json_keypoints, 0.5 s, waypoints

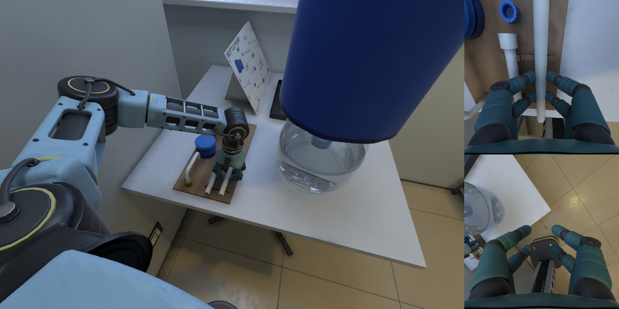R 471 -287 1058, 27 13 -95, -29 -93 -21, 30, tips 19 -23 131, 19 23 131, -19 23 131, -19 -23 131. L 453 295 746, -3 8 -100, 31 -95 -9, 8, tips 19 11 130, 19 -13 131, -19 -13 131, -19 11 130. Base. Head 35 48. Camera 118 45 1313, 55 38 -74, 57 -82 0
{"right": {"points": [438.8, -303.4, 1172.3, 477.7, -264.2, 1062.9, 463.5, -310.5, 1052.5], "thumb": [18.6, -22.8, 130.9], "index": [18.6, 23.0, 131.0], "middle": [-18.6, 23.0, 131.0], "ring": [-18.6, -23.0, 131.0]}, "left": {"points": [456.4, 284.9, 865.8, 457.7, 281.6, 745.1, 449.0, 307.9, 747.5], "thumb": [18.6, 10.9, 129.6], "index": [18.6, -13.1, 130.8], "middle": [-18.6, -13.0, 130.8], "ring": [-18.6, 11.1, 130.2]}, "base": [0.0, 0.0, 0.000], "head": [0.611, 0.837]}

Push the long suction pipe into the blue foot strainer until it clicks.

{"right": {"points": [438.6, -303.6, 1172.4, 477.6, -264.3, 1063.0, 463.3, -310.8, 1052.6], "thumb": [18.6, -22.7, 130.9], "index": [18.6, 23.4, 131.1], "middle": [-18.6, 23.4, 131.1], "ring": [-18.6, -23.4, 131.1]}, "left": {"points": [449.8, 260.7, 920.9, 489.5, 300.5, 814.5, 479.7, 317.3, 819.0], "thumb": [18.6, -18.4, 110.4], "index": [18.6, 30.6, 94.8], "middle": [-18.6, 30.5, 94.6], "ring": [-18.6, -30.0, 95.7]}}
